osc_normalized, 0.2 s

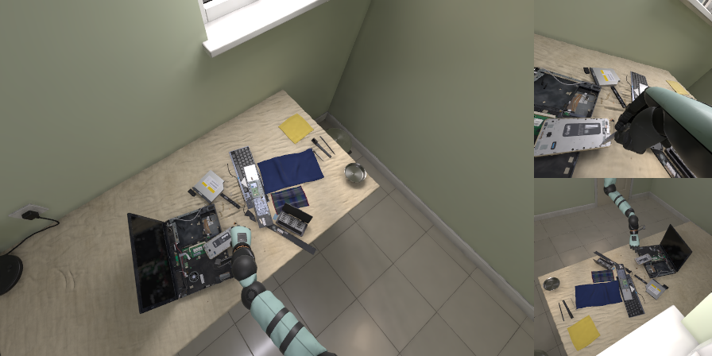R 402 15 882, 10 17 -98, 84 -54 -1, 0, tips 15 39 124, 21 53 125, 5 51 124, -12 43 55, -28 40 51. Base. Camera 246 -34 1777, 30 -22 -93, -59 -81 0

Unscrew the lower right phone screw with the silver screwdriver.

[-0.001, 0.002, 0.003, 0.020, 0.071, -0.357, 1.00, 0.000, 0.000, 0.000, 0.000, 0.000, 0.000, 0.000, 0.000, 0.000, 0.000, 0.000, 0.000, 0.000, 0.000, 0.000, 0.000, 0.000, 0.000]
